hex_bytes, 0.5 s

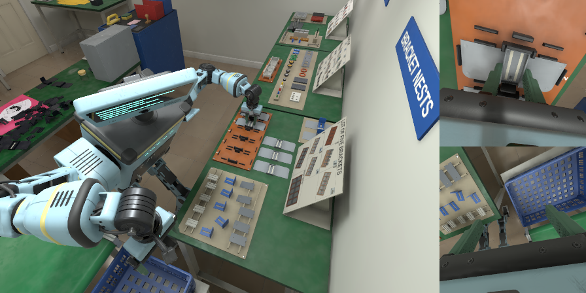R -173 612 212, 0 100 0, -54 0 -84, 110. L 159 902 1038, 1 100 0, -93 1 38, 36. Base. Camera 923, -2 73 68, 100 3 0

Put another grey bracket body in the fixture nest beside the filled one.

800800800800800800000801801805800800800923800800800
